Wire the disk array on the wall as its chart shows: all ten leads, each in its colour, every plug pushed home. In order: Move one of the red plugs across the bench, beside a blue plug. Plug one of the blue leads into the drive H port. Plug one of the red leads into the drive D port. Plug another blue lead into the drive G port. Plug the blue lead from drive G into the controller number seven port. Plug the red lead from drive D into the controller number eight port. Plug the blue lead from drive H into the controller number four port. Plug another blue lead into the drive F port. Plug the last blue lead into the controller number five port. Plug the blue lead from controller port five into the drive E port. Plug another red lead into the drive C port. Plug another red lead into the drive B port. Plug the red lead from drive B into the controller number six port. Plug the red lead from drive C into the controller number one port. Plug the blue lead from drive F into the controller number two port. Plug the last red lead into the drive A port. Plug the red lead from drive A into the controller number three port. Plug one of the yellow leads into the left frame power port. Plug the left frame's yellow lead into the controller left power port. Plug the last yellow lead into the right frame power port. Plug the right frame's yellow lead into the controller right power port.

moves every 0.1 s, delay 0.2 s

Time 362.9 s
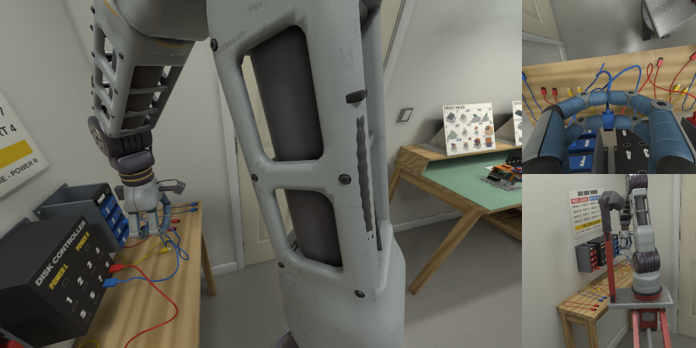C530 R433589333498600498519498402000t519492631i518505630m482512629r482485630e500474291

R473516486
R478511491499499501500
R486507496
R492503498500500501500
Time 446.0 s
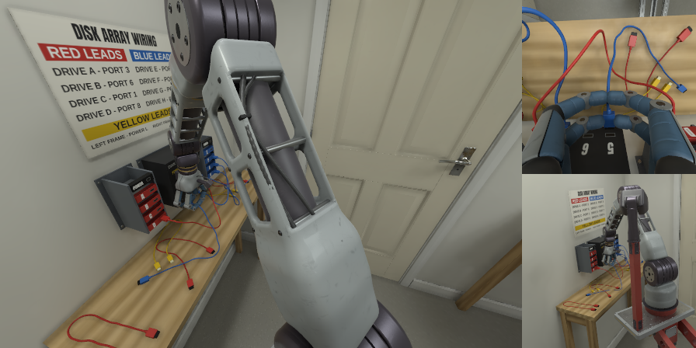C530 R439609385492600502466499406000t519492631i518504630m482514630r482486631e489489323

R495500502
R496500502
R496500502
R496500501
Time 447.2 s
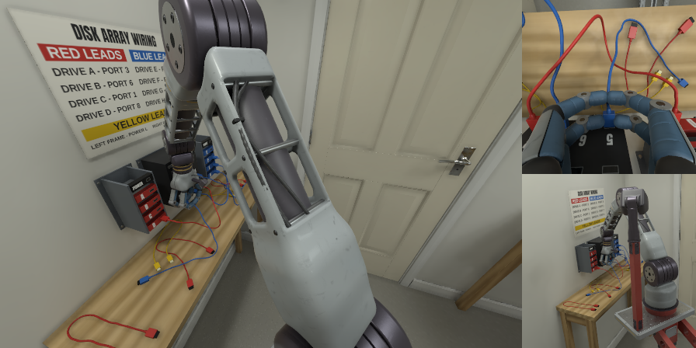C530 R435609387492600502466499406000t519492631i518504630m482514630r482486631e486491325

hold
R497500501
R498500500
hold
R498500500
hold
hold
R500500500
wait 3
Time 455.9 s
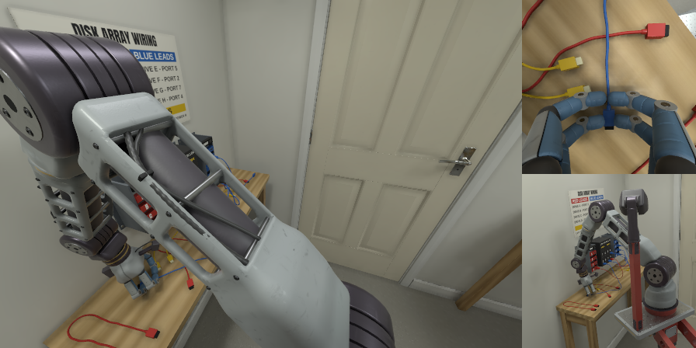C530 R418641332518598510549500413006t519488630i518510630m482514631r482486631e456502304

R509509486497503505500m500497499r500504499
R505507494498502503500
R501504498
Rm500496499
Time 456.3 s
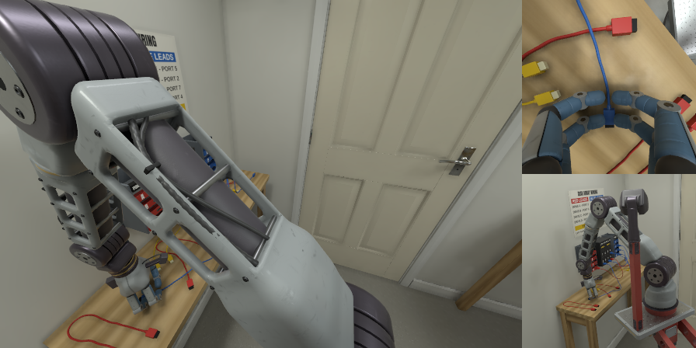C530 R422644325511599506545501411008t519488631i518512631m482513631r482486631e458499303

Rr500505498
Rr500506498
Rm500496498
Rr500507498
hold
Rr500508498
R500500500500500500500m500495498
Rr500508497
Rr500508497
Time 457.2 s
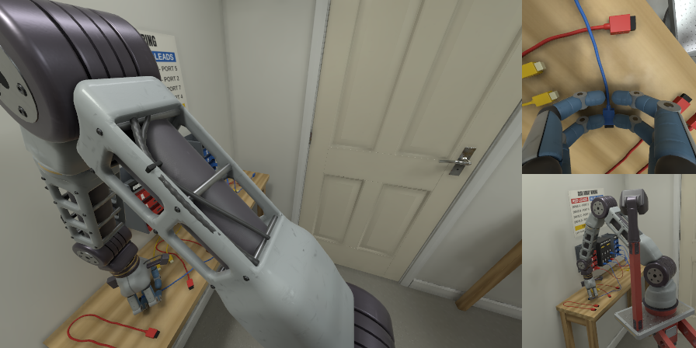C530 R422643325510599506544501410008t519488631i518512631m482513631r482486632e458499303

Rm500494497r500508496
R500500500500500500500
Rr500509496
Rm500493496r500509495
hold
Ri500501500
R500501500t500496500i500504500m500496496r500505495
R500503500500499499500t500494500i500506500m500499496r500502495
R501503500m500499496r500501495
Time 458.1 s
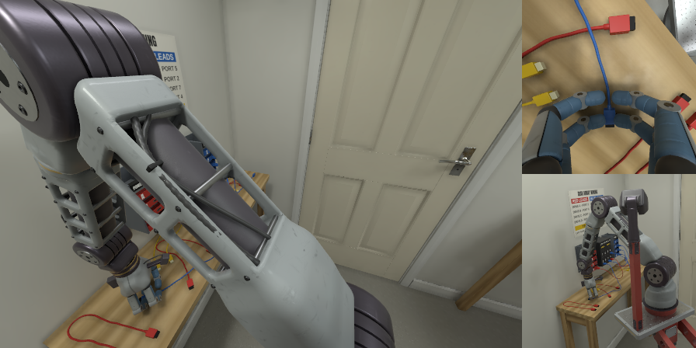C530 R422643325510599506544501410008t519488631i518512631m482514631r482487632e458499303

R501502500500499501500m500500498r500500497
R501501500499500503500r500500499
R501500501497500506500m500501500r500499500
R502501502495500509500r500498501
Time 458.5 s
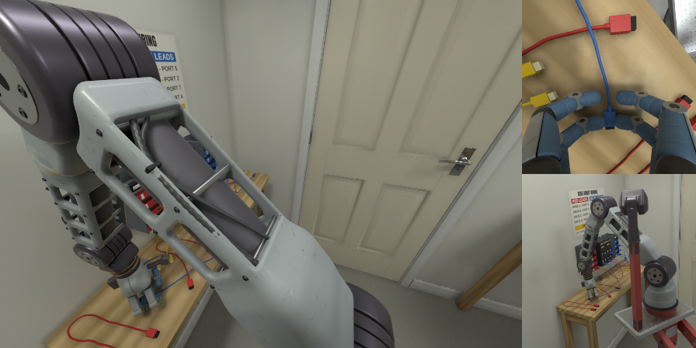C530 R422644325509599505545501411019t519482631i518517631m482515628r482486627e458499303

R503502502494500511500m500502502r500497502
R502503502495500510500m500502502r500497503
R501503502497500506500m500502502
R500503502499500503500
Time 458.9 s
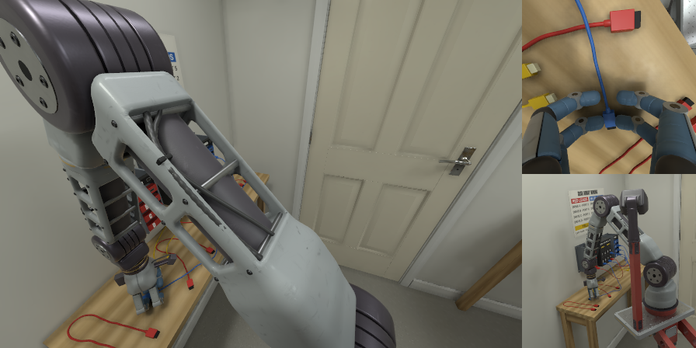C530 R422645325497600499545500411020t519482631i518518631m482516629r482484629e462497307

hold
Rr500499500
Rt499499500
Ri500501501
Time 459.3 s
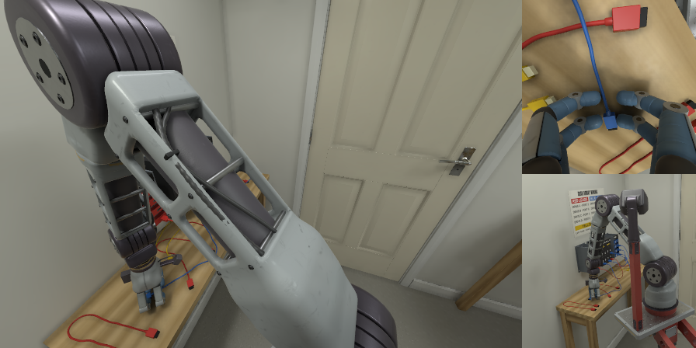C530 R422646326493600497545501411019t518482630i518517630m482518631r482482631e462498308

hold
Rt500499501
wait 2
Rt500503501i500497501m500496500r500504500
Rt500505501i500496501m500495500r500505500
R500501499499500500500m500495500r500505500
Rt500503500i500495500m500500499r500499500
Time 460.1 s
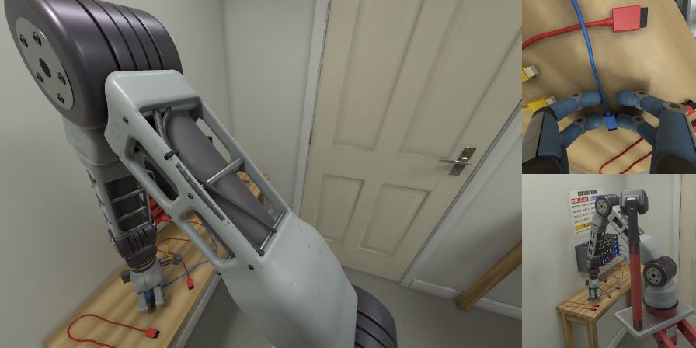C530 R422646326493600497545501411015t518485630i518515630m482515631r482484631e463498308

R500501500t500503500i500495500m500500499r500499499
Ri500495500
Rt500503500i500495500
Rt500503500i500495500
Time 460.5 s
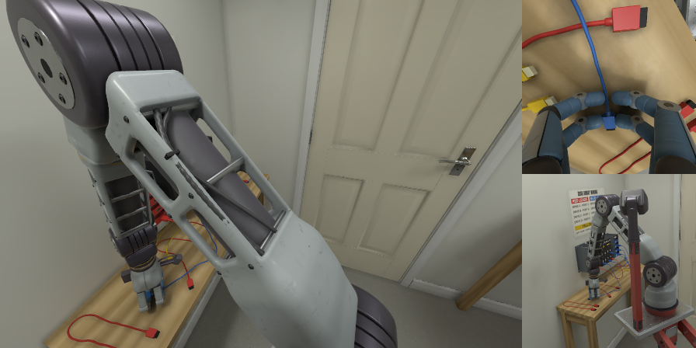C530 R422646326493600496545500411004t518489630i518509630m482515630r482484630e463498308

Rt500503500i500495500
Rt500503500i500495500
Rt500503500i500495500
Rt500499500i500499500
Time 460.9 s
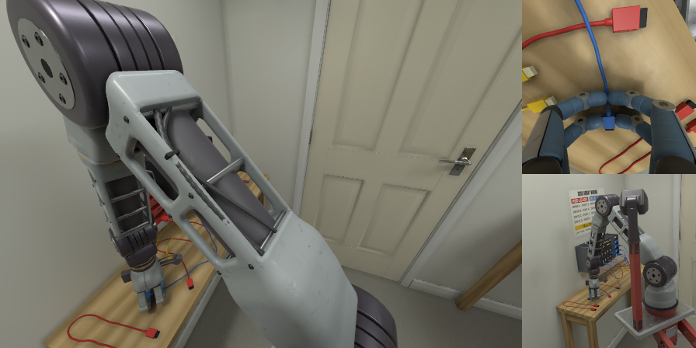C530 R423645326493600496545500411000t518491631i518506631m482515630r482484630e463498308

Rt500506495i500488492m500488494r500511494
Rt500513490i500479484m500479487r500521487
Rt500517487i500475478m500475482r500525483
hold
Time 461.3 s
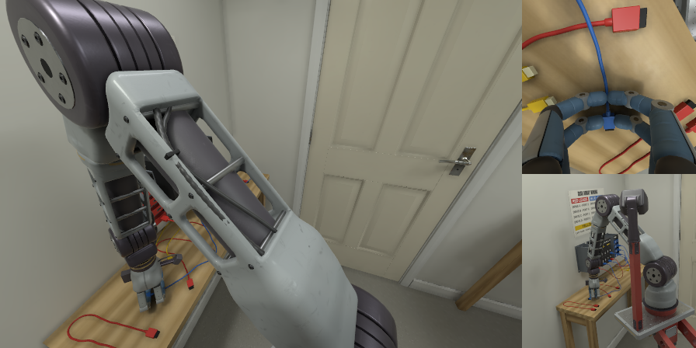C530 R423646326493600496545500411000t518492630i518504630m482513629r482485629e463498308

Rt500517488i500476480r500526483
hold
R500498500i500475480m500475483
R500494500
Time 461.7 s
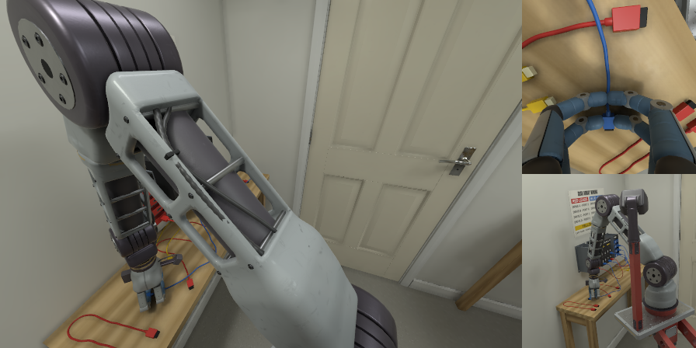C530 R422646326493600496545500411000t518492630i518505630m482513629r482485630e463498308

R500489500i500475479r500526482
R500484499m500475482
R500484499
R500486500
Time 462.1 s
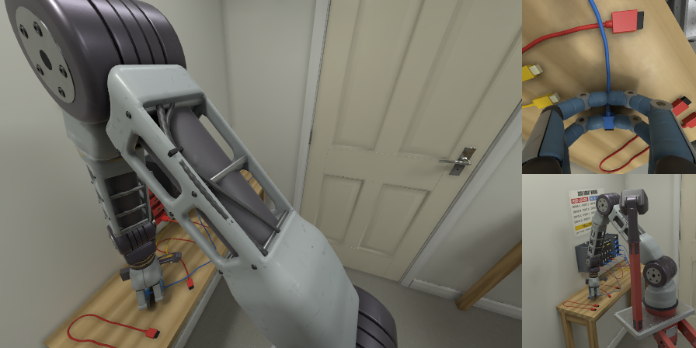C530 R423642326493600496545500411000t518492630i518505630m482513630r482485630e465495307

R500492500
hold
hold
hold
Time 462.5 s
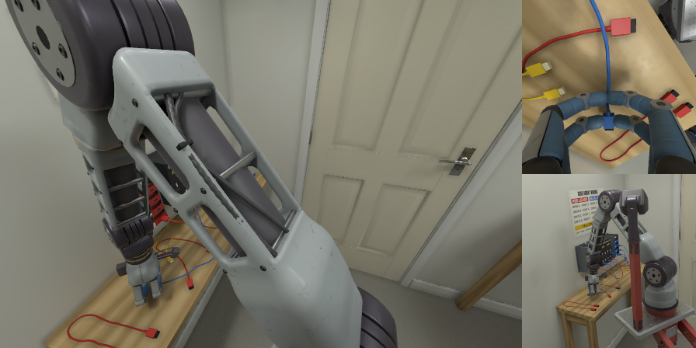C530 R423638326493600496545500411000t518492630i518505630m482513630r482485630e468493305

hold
R502495501500501500500
R506489503500502500500
R513479506501504500500
R520471509501507499500
R527463514500509499500
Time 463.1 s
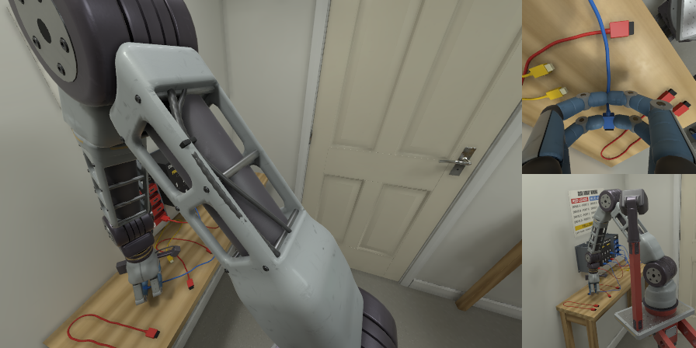C530 R424635326493600497543500410000t518492630i518505630m482513630r482485630e472489304

R530461518500510499500
R533461521500510499500
R533462522500510499500
R534463524500511500500
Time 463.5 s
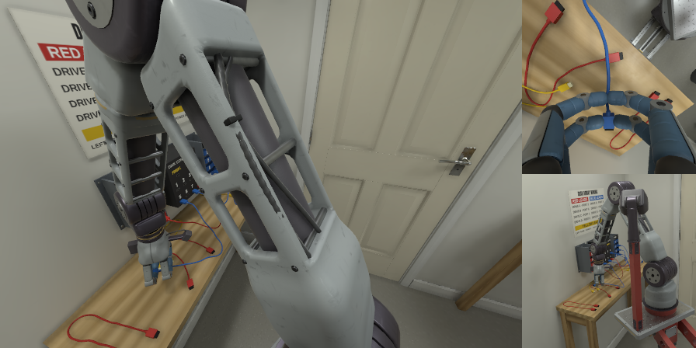C530 R435620333493600498531500405000t518492630i518505630m482513630r482485630e488480301

R533464526500511500500
R530466530500510499500
R527468534500510499500
R524470538500510499500
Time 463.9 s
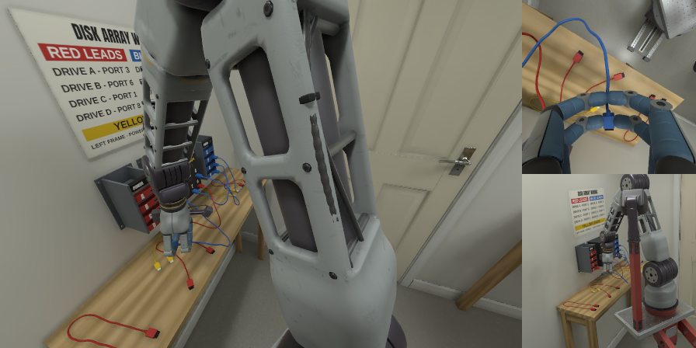C530 R449604343492600499517500401000t518492630i518505630m482513630r482485630e503474297

R523471541500510499500
R522472542500510500500
R521473543500510500500
R520476545500509499500
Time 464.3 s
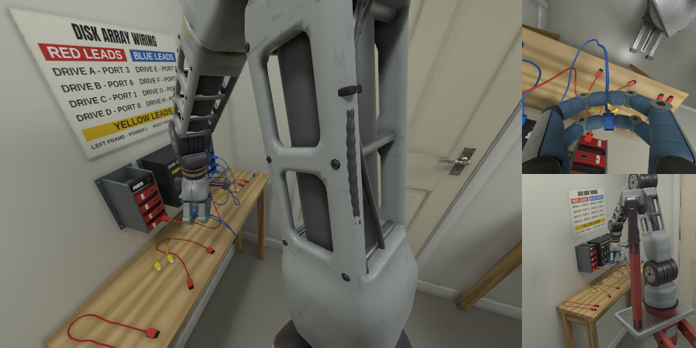C530 R461590361492600500500500400000t518492630i518505630m482513630r482485630e509473297

R518479546501508499500
R515482549501508500500
R513486551500508500500
R512488553500507499500
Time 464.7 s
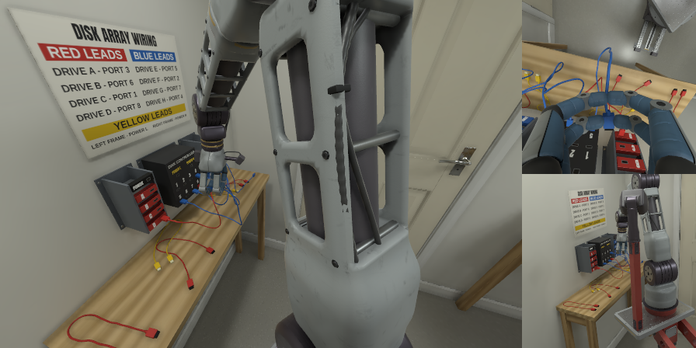C530 R468582377493600501490500401000t518492630i518505630m482513630r482485630e511475304

R511489553501507499500
R509490553501507500500
R506492553500507500500
R501496553500506500500
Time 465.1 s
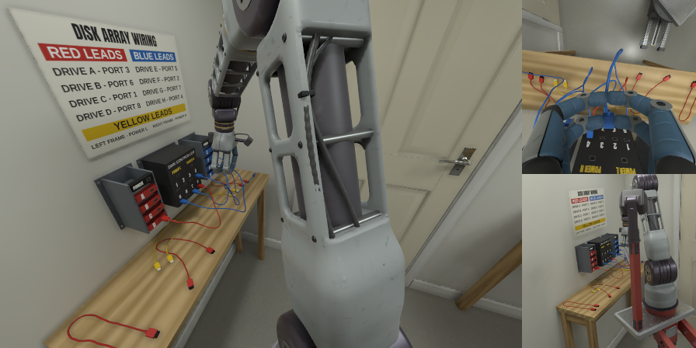C530 R473577399493600501479500402000t518492630i518505630m482513630r482485630e509480318

R495501553501505501500
R490505551501505501500i500474479
R486507549501505501500
R481509542501504501500t501517487
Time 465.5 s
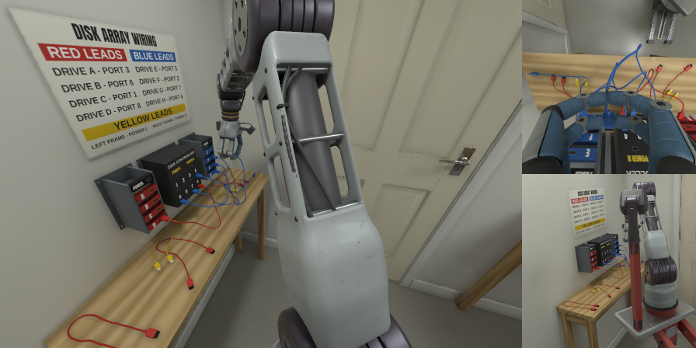C530 R473576421492600502471500404000t518492630i518505630m482513630r482485630e506491335

R479508533501503501500m500474482
R478507522i500474478
R481506515
R485504508r500527481
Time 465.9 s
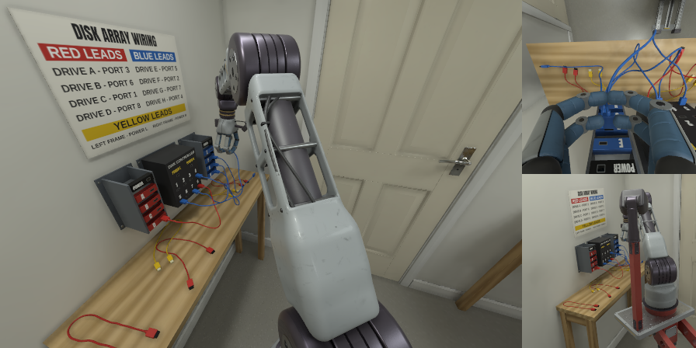C530 R465579437492600503466500406000t519492630i518505631m482513630r482485630e500504348

R490503505
hold
hold
hold
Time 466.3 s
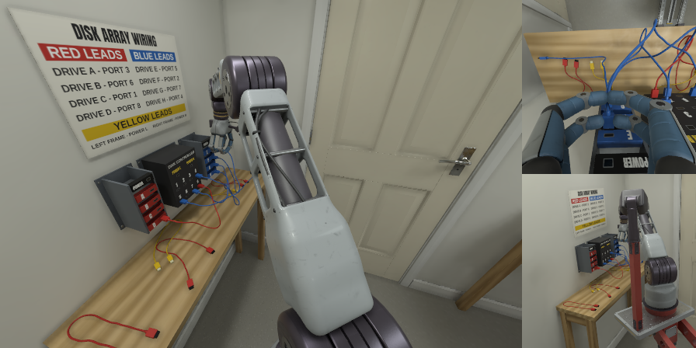C530 R460581440492600503466500406000t519492630i518505631m482513630r482485630e497508350

hold
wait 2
R497500501
R495499501
R494500502
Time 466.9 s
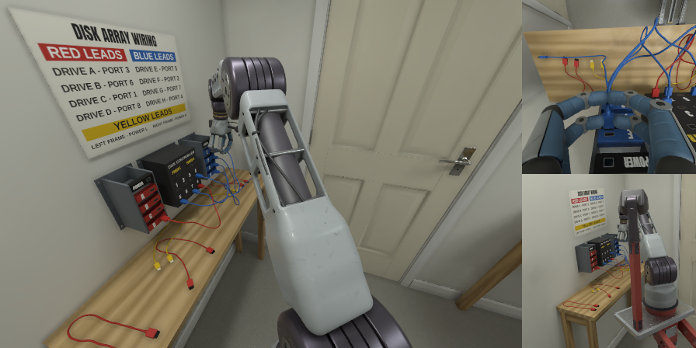C530 R460581440492600503466500406000t519492630i518505631m482513630r482485630e497508350

R496499502
R496501502
R496500501
R496500501
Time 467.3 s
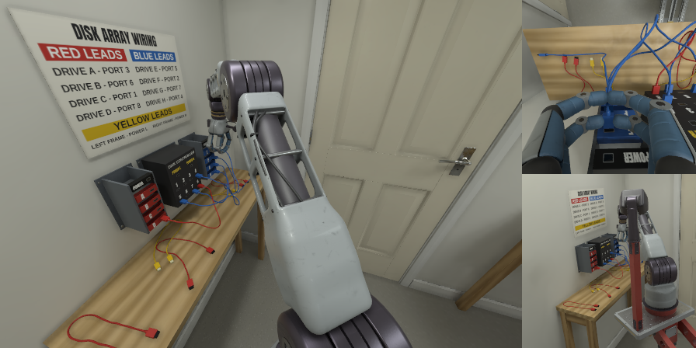C530 R457580441492600503466500406000t519492630i518505631m482513630r482485630e496509351

R496500501
R495500501
R494500502m500474481
R493500502
